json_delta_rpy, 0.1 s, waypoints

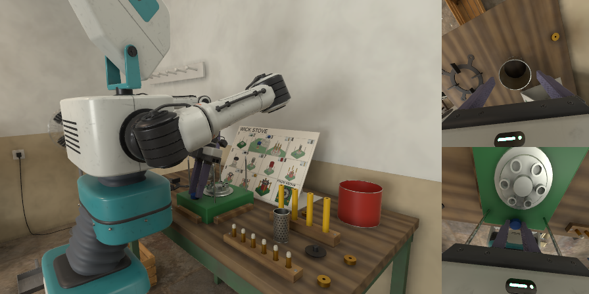R 294 29 77, -34 0 -94, 1 -100 0, 31. L 568 335 126, 0 0 -100, 97 -26 0, 118. Base. Camera -178 -694 398, 62 76 -18, 77 -64 -3

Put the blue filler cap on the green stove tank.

{"right": {"position": {"x": 0.0, "y": 0.0, "z": 1.0}, "rotation": {"roll": 0.0, "pitch": 0.0, "yaw": -0.1}, "grip": 0.31}, "left": {"position": {"x": 0.1, "y": -0.1, "z": 0.0}}, "base": {"forward": -0.1, "left": 0.0, "turn_left": 0.0}}
